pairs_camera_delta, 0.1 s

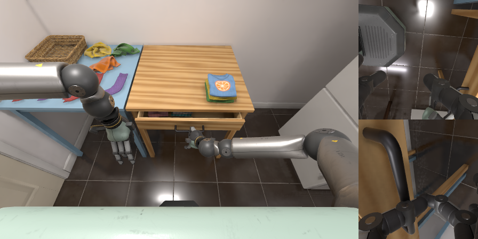R 60 84 834, -25 -14 96, 0 99 15, 0, tips 0 2 133, 23 77 146, 0 9 144, -23 77 145. L -195 93 587, 10 58 81, 0 -81 59, 49, tips 0 16 145, 23 -77 145, 0 -51 146, -23 -77 145. Base. Head 0 54. Camera 1440, 0 -58 -81

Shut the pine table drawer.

R: position x=-1 y=-18 z=+12 rotation rx=+0.0 ry=+0.1 rz=+0.1 thumb thumb_x=+0 thumb_y=+6 thumb_z=-4 index index_x=+0 index_y=-1 index_z=+0 middle middle_x=+0 middle_y=-29 middle_z=-19 ring ring_x=+0 ring_y=+0 ring_z=+1 | L: position x=+0 y=+0 z=+1 rotation rx=-0.1 ry=+0.0 rz=+0.0 grip=+1 thumb thumb_x=+0 thumb_y=+0 thumb_z=+1 index index_x=+0 index_y=+0 index_z=+0 middle middle_x=+0 middle_y=+0 middle_z=+0 ring ring_x=+0 ring_y=+0 ring_z=+0 | base forward=+0 left=+0 turn_left=+0.0 | head pan=+0.1 tilt=+0.0
